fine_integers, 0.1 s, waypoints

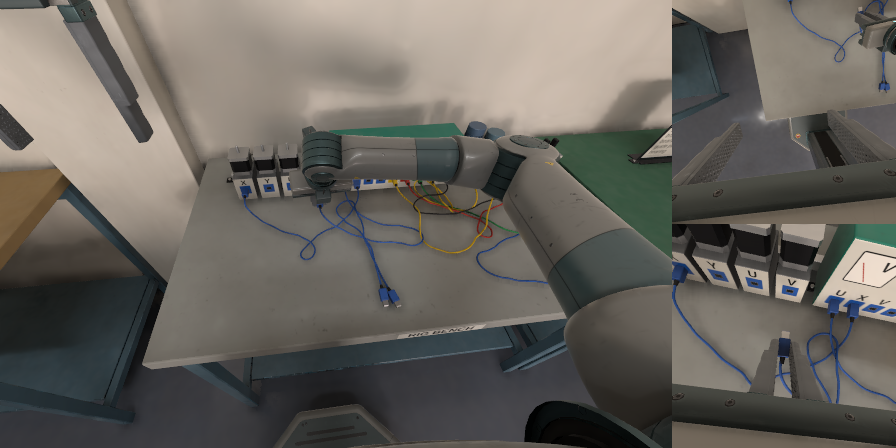R 653 -26 91, 49 2 -87, 6 -100 1, 17. L 456 258 423, 0 0 -100, 0 -100 0, 128. Base. Camera 134 -8 591, 65 -8 -75, -12 -99 0
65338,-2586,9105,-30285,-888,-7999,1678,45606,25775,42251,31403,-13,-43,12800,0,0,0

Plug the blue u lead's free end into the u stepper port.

70607,4042,7730,-30253,-434,-8136,0,45549,25716,42267,31400,-12,-21,12800,-6,-6,-3
